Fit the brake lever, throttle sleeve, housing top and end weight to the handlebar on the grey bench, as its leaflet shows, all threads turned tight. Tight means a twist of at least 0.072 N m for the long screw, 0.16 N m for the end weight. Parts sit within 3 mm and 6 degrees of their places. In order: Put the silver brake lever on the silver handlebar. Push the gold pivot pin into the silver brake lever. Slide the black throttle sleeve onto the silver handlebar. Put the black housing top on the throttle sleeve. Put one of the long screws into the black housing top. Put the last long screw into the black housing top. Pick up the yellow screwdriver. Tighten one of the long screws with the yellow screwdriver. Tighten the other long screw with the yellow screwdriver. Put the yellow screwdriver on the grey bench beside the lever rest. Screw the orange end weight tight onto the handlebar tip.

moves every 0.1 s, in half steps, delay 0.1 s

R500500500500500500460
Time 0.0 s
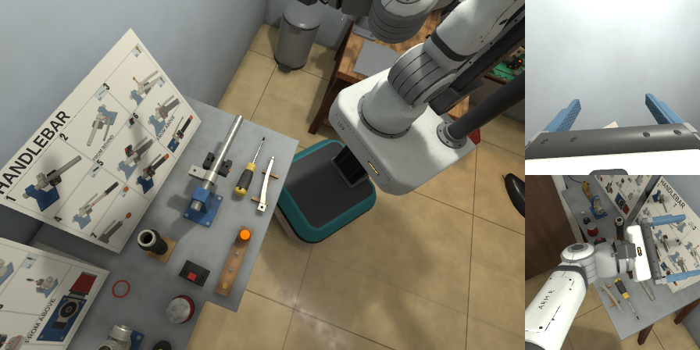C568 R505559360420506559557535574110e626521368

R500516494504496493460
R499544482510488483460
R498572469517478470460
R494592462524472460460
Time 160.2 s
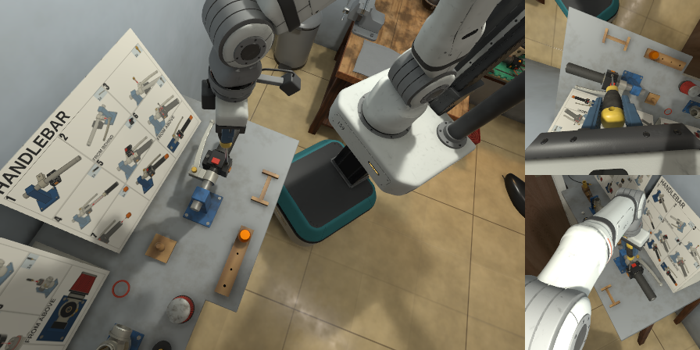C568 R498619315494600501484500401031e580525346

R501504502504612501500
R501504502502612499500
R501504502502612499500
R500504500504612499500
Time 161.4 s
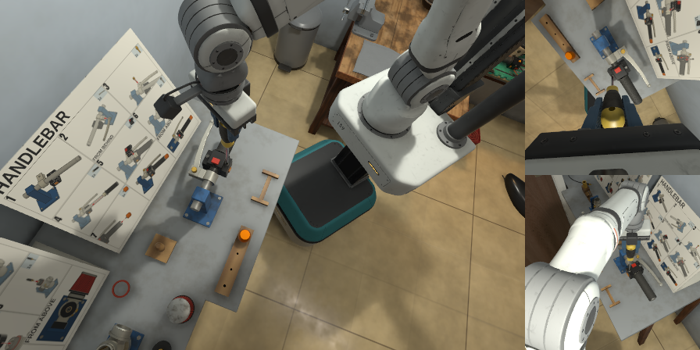C568 R498619315505600503447500585031e575527345

R500504500500504500500
hold
hold
R500494500
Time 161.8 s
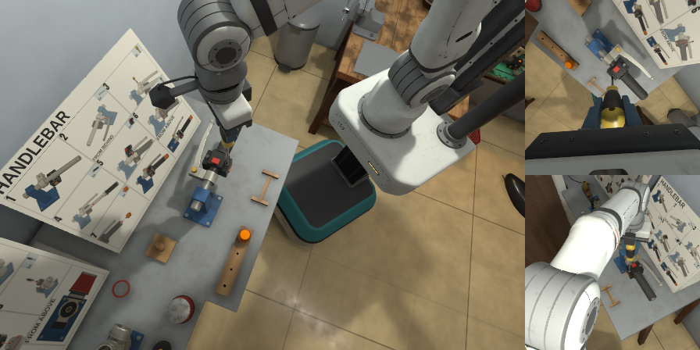C568 R498619315505600503451500587031e575527345

R500488500500492500500
R500488500500452500500
R501494502498408499500
R500498500498386499500
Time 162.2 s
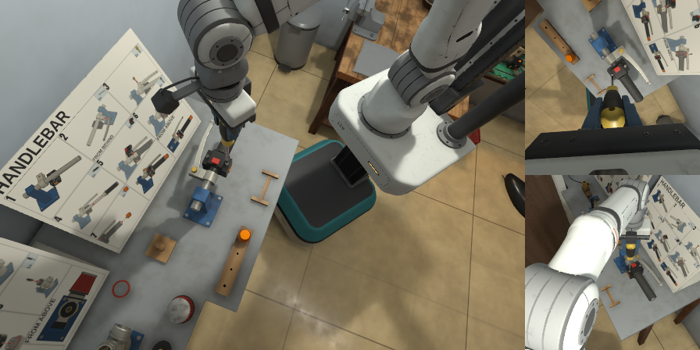C568 R498617315504600505418501557031e576527345

R500500500498384501500
R502500499498384501500
R501500502498382499500
R500500500498382499500
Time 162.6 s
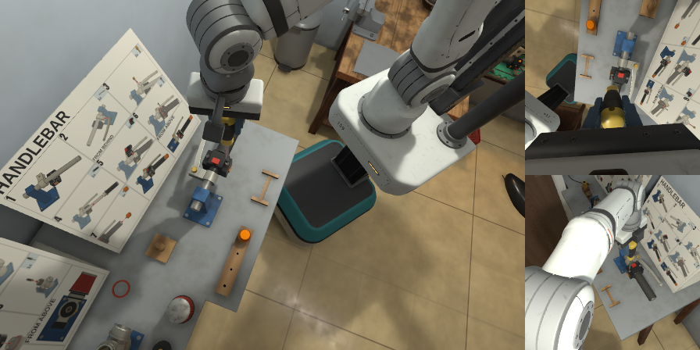C568 R498618315500600506401500484031e578526345

R500502500498392501500
R500508500500432500500
R500512500500482500500
R500510500500544500500
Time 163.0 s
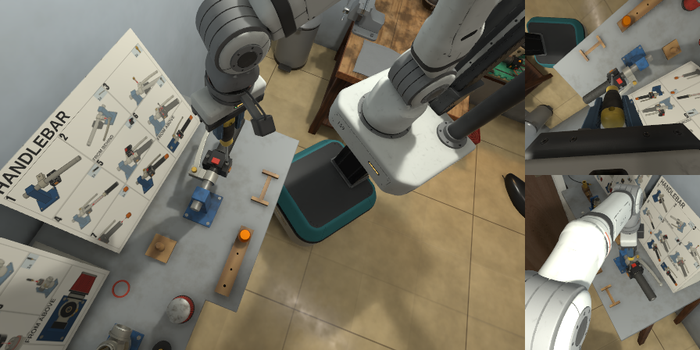C568 R498619315496600505421500438031e579526345

R501506502502592499500
R500504500504614499500
R500504500504618499500
R502504501502620499500
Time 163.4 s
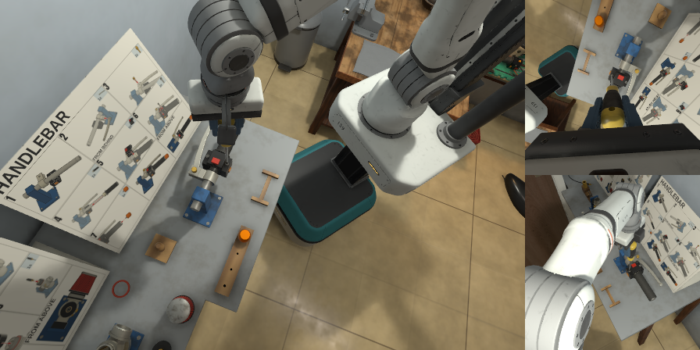C568 R498619315501600506400501509031e577527345

R502504501502620501500
R500504500502618499500
R500504500502610499500
R500504500502572499500
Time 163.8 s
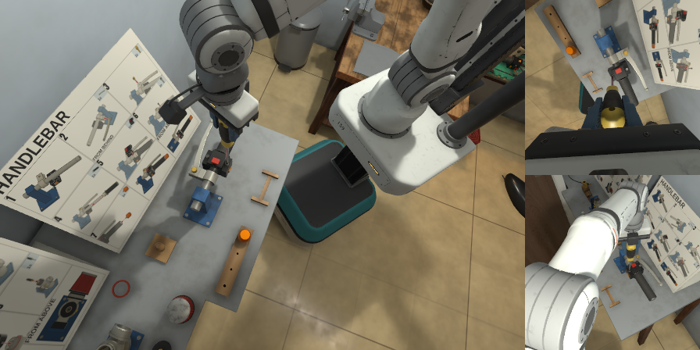C568 R498619315505600503446500584031e575527345

hold
R500504500500506500500
hold
R500502500
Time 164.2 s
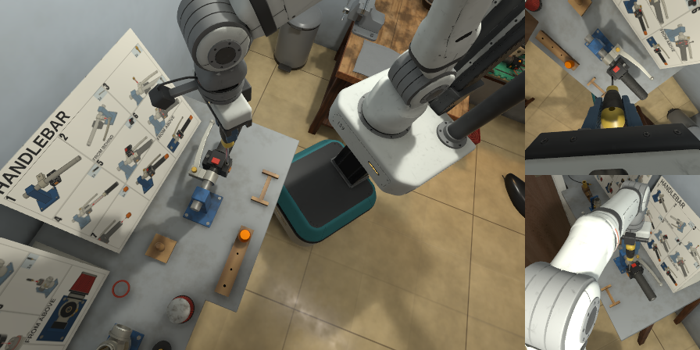C568 R498619315506600503451500587031e575527345

R500494500
R500488500500492500500
R500488500500452500500
R500494500498406501500
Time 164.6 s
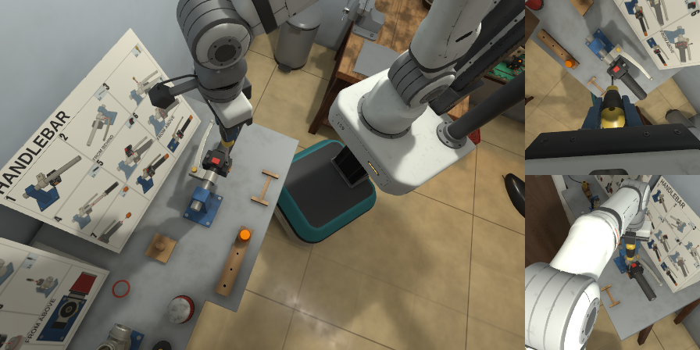C568 R498617315505600504431500573031e576527345

R500498500498384499500
R501498502498382499500
R501500502498382499500
R500500500498380501500
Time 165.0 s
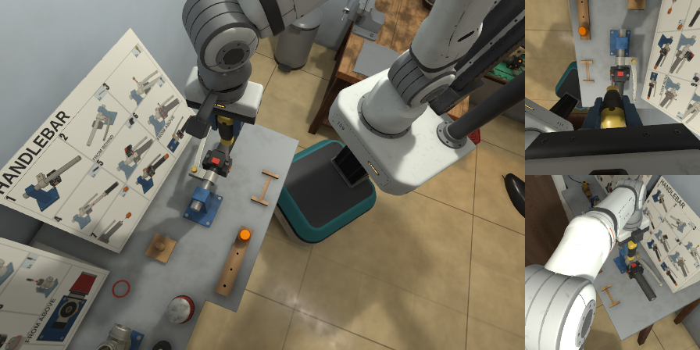C568 R498617315501600506400501504031e577527345

R500498500498380501500
R502498499498380501500
R502500499498380499500
R500500500498382499500
